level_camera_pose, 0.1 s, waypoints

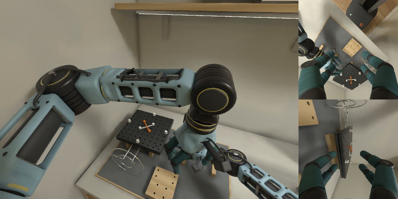R 113 504 403, -81 20 55, -18 -98 9, 54, tips 19 -35 131, 19 35 131, -19 35 131, -19 -35 131. L 102 342 222, -2 100 6, -96 0 -28, 63, tips 18 40 131, 19 -40 131, -19 -40 131, -19 40 131. Base. Head 21 34. Camera 1486, 0 57 82, 100 0 0
R528626351419520555482402509054t500500500i500500500m500500500r500500500 L525586305498600506404500472063t500500500i500500500m500500500r500500500 B500500500 E500500

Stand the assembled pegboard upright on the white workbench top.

R522633356418516555486401509054m500501500 L525586305498600506404500473064t501499500i500499500r500500501 E495502
